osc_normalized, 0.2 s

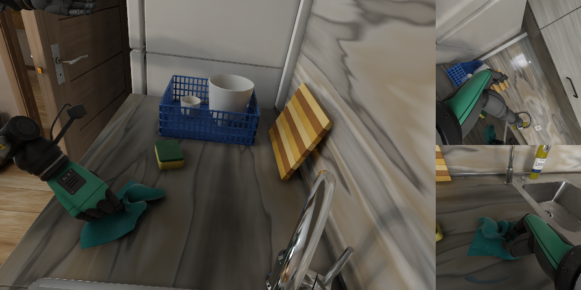R 396 -342 15, 48 5 -87, 10 -99 0, 0, tips 17 39 123, 16 54 124, 6 45 63, -10 43 56, -22 42 51. L 507 68 368, -6 -98 17, -99 8 7, 96, tips 15 12 123, 21 -106 124, 4 -106 125, -13 -107 122, -28 -104 102. Camera 232 -758 462, 62 56 -55, 72 -69 11

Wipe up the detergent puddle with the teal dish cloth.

[0.144, -0.084, 0.003, 0.000, 0.000, 0.000, 1.00, 0.000, 0.000, 0.000, 0.000, 0.000, 0.000, 0.000, 0.000, 0.000, 0.000, 0.000, 0.000, 0.000, 0.000, 0.000, 0.001, 0.001, 0.000, 0.000, 0.000, 0.000, -1.00, 0.000, 0.000, 0.000, 0.000, 0.000, 0.000, 0.000, 0.000, 0.000, 0.000, 0.000, 0.000, 0.000, 0.000, 0.000]
